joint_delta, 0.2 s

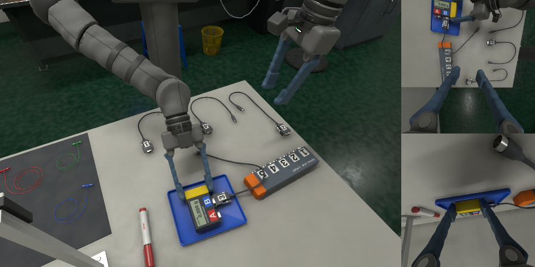R joints 81 -2 -117 62 50 -49 -80, 731 107 29, 72 20 -66, -27 96 0, 59. L joints 92 51 -84 85 -118 111 -76, 592 302 231, 3 -17 -98, -97 -25 1, 42. Camera 981 93 568, -63 6 -78, 7 100 2

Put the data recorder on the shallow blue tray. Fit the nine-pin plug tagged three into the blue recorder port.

R499499500498499501500515 L500500500500500500500500
